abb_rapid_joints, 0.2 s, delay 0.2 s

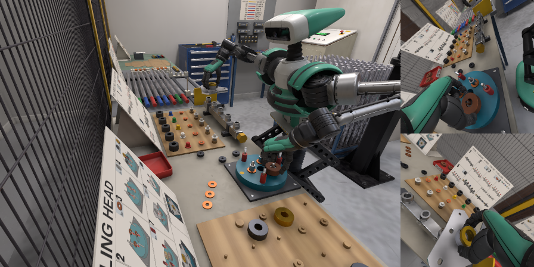R joints 112 78 -78 139 86 -73 38, 406 -167 155, 0 1 -100, 90 44 0, 39, tips 15 19 124, 23 73 125, 6 74 125, -10 43 55, -22 42 51. L joints 76 136 -77 132 134 -54 -64, 272 408 56, 0 0 -100, -70 71 0, 28, tips 15 -17 124, 16 -76 125, 6 -44 65, -10 -41 57, -21 -41 52. Torso joints 192. Base. Camera 553 943 480, -7 -87 -48, -100 7 1
T_ROB_R: MoveAbsJ [111.6,77.7,-78.2,139.1,86.1,-72.7,38.5], vmax, fine, tool0;
T_ROB_R: g_MoveTo 39.2;
T_ROB_R: Set_thumb [15.3,19.3,124.0];
T_ROB_R: Set_index [23.4,73.3,125.0];
T_ROB_R: Set_middle [6.1,73.7,125.2];
T_ROB_R: Set_ring [-10.0,43.4,55.4];
T_ROB_R: Set_little [-21.9,41.9,50.8];
T_ROB_L: MoveAbsJ [76.4,136.2,-77.2,132.0,134.1,-54.1,-64.2], vmax, fine, tool0;
T_ROB_L: g_MoveTo 27.5;
T_ROB_L: Set_thumb [14.8,-17.4,124.4];
T_ROB_L: Set_index [15.9,-76.0,125.5];
T_ROB_L: Set_middle [6.4,-43.9,64.7];
T_ROB_L: Set_ring [-9.5,-40.9,57.4];
T_ROB_L: Set_little [-21.4,-40.8,52.5];
Set_torso [191.6];
Set_base [0.0,0.0,0.0];

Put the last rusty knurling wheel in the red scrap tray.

T_ROB_R: MoveAbsJ [111.7,77.7,-78.1,139.1,86.2,-72.8,38.5], vmax, fine, tool0;
T_ROB_R: g_MoveTo 24.3;
T_ROB_R: Set_thumb [17.0,53.3,113.1];
T_ROB_R: Set_index [21.4,55.3,120.1];
T_ROB_R: Set_middle [5.8,56.6,119.2];
T_ROB_R: Set_ring [-10.1,43.7,55.2];
T_ROB_R: Set_little [-21.5,41.9,50.8];
T_ROB_L: MoveAbsJ [77.2,137.3,-71.3,131.5,136.5,-58.7,-61.2], vmax, fine, tool0;
T_ROB_L: g_MoveTo 12.7;
T_ROB_L: Set_thumb [16.7,-38.7,119.6];
T_ROB_L: Set_index [16.9,-55.0,120.5];
T_ROB_L: Set_middle [6.4,-44.4,63.0];
T_ROB_L: Set_ring [-10.0,-41.4,56.7];
T_ROB_L: Set_little [-21.3,-41.2,51.4];
